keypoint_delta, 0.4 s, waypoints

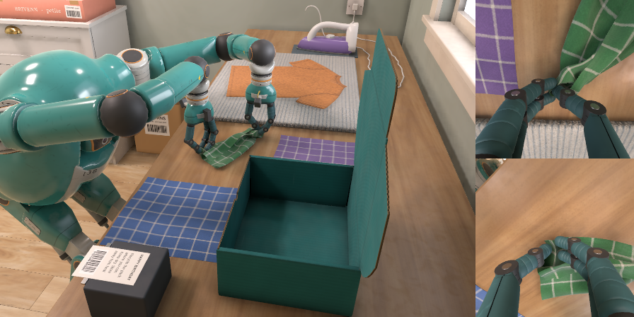R -107 604 1043, 2 100 4, 71 -4 70, 6, tips 0 -13 146, 12 8 147, -12 12 146. L 65 589 1128, 0 100 0, -97 0 22, 0, tips 0 5 146, 12 -5 147, -12 -5 147. Base. Camera 1382, 0 53 85, 100 0 0

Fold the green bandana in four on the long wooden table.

R503501502504500504496500497t500509500i500492500m500493500 L500500500496500501505500499t500469478i500527485m500525485
